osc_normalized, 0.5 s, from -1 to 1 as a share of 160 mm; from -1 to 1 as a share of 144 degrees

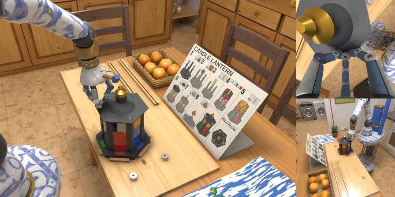R 440 19 204, 7 -8 -99, -95 31 -9, 20, tips 0 -18 146, 16 8 146, -16 9 145. Base. Camera -13 -537 763, 63 48 -61, 62 -78 3

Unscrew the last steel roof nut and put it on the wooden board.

[0.006, 0.002, 0.032, -0.006, 0.008, 0.072, 0.63, 0.000, -0.044, 0.015, 0.044, 0.014, 0.015, -0.051, 0.025, 0.013, 0.000, 0.000, 0.000]
